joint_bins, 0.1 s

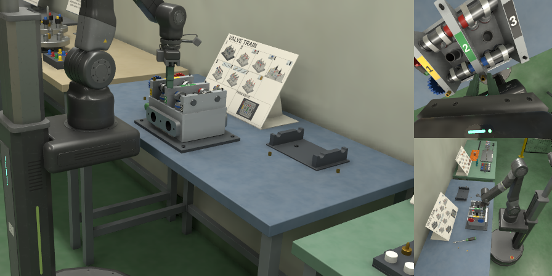R joints -9 13 122 0 46 33, 335 -22 185, 0 0 -100, -40 -92 0, 17. Torso joints 545. Base. Camera -646 -1530 695, 57 74 -36, 81 -59 5

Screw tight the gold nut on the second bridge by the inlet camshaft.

128 128 128 128 128 85 40 128 128 128 128
